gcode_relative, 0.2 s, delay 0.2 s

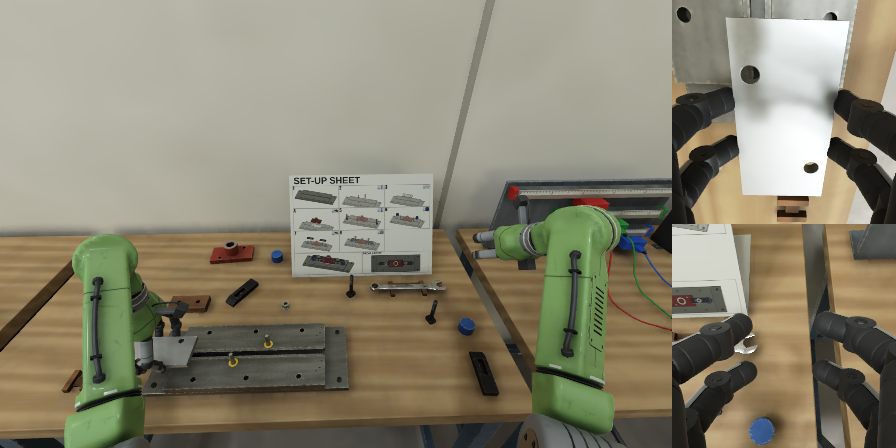R 650 -373 209, 71 0 -71, 0 -100 0, 39, tips 18 -28 147, 18 28 147, -18 28 147, -18 -28 147. L 485 354 86, 0 1 -100, -100 -1 0, 58, tips 18 37 146, 18 -37 146, -18 -37 146, -18 37 146. Base. Camera 121 -2 659, 81 -2 -58, -2 -100 0

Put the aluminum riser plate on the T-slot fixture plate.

T1 G91 G1 X0.0 Y0.0 Z0.0 A0.0 B0.0 C0.0 S39.8
T2 G91 G1 X6.4 Y-51.0 Z-1.2 A0.0 B0.0 C-0.2 S43.4
